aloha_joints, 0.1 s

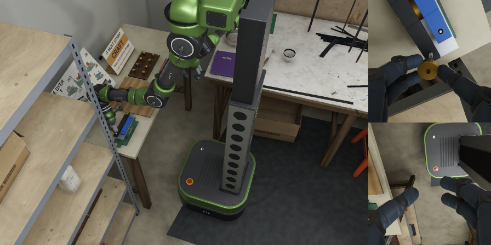R joints -76 -37 136 -39 -87 -107, 195 -77 1051, 0 0 -100, -100 -1 0, 27, tips 0 -22 146, 12 21 147, -12 22 146. L joints 1 17 61 -23 -110 -38, 509 268 903, 1 -1 -100, -82 57 -2, 16, tips 0 17 145, 12 -17 147, -12 -16 146. Torso joints 840. Base. Camera -238 1089 2369, 23 -54 -81, -94 -34 -4
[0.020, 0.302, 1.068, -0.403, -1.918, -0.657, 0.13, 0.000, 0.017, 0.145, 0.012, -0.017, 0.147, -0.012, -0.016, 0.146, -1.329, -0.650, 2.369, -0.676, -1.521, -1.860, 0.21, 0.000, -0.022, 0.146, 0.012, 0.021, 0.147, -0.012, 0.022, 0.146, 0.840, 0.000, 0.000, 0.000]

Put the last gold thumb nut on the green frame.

[0.022, 0.314, 1.044, -0.423, -1.918, -0.672, 0.01, 0.000, 0.004, 0.140, 0.012, -0.005, 0.143, -0.012, -0.004, 0.141, -1.331, -0.651, 2.370, -0.677, -1.523, -1.858, 0.21, 0.000, -0.022, 0.145, 0.012, 0.021, 0.147, -0.012, 0.022, 0.146, 0.840, 0.000, 0.000, 0.000]
